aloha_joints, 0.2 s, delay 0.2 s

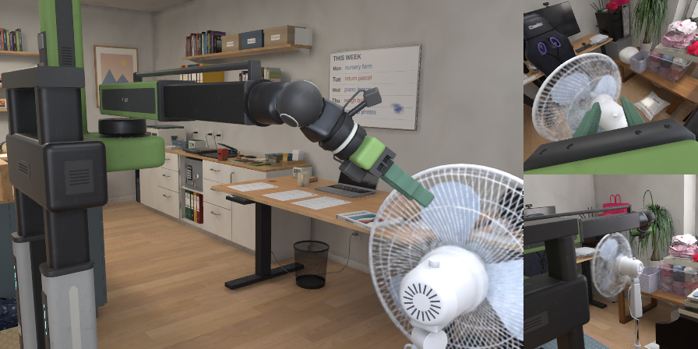R joints 93 325 50 -68 -73, 181 -948 1184, 69 -41 -59, -51 -86 0, 44. Torso joints 836. Camera -518 -1407 1347, 61 77 -16, 79 -62 1
[1.625, 0.325, 0.879, -1.193, -1.273, 0.40, 0.836]

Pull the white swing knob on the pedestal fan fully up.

[1.626, 0.326, 0.877, -1.194, -1.273, 0.40, 0.788]
